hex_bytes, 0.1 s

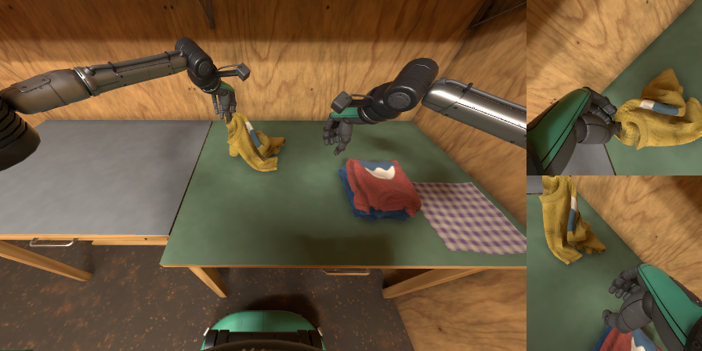R 194 304 393, -1 100 0, -22 0 98, 29, tips 15 25 124, 21 69 125, 4 69 125, -12 70 122, -28 71 110. L -114 300 539, 0 100 1, -18 1 -98, 0, tips 16 -47 123, 21 -63 125, 3 -54 127, -13 -52 122, -28 -54 109. Base. Head 0 40. Camera 1295, 0 74 68, 100 0 0

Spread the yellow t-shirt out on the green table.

800800800800800800B3080080080080080080080080080080080080080080080082D82B78C8487F1790FFF800800800800800800800800800800800800800800800800800800800800
